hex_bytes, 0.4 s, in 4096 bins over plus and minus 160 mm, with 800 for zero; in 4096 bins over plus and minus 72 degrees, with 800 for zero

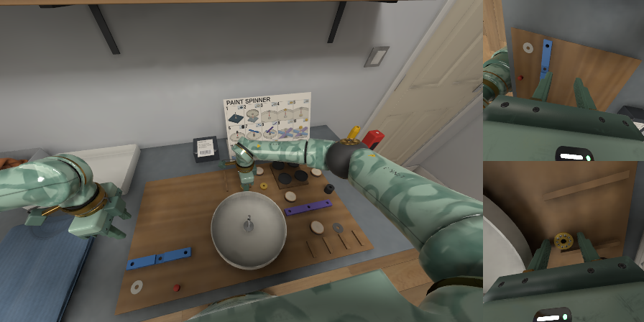R 12 579 396, 0 100 0, -20 0 98, 52. L -319 434 168, 1 100 0, -20 0 98, 42. Base. Head -12 47. Camera 603, 0 73 68, 100 0 0

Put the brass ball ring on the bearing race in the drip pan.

8008027F9800800800CD58008008008008008009D7800800800800800
